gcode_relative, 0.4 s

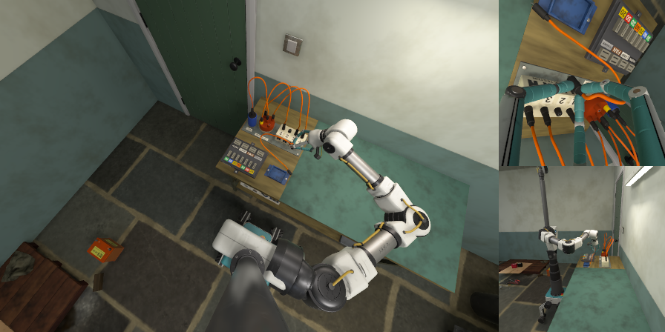R 549 43 195, 3 52 -85, 6 85 52, 12, tips 0 -20 200, 8 1 196, -8 0 196. Base. Camera 43 19 1069, 32 18 -93, 47 -88 0

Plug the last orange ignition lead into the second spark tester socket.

G91 G1 X37.6 Y21.6 Z-10.0 A1.8 B-0.6 C-13.9 S11.8
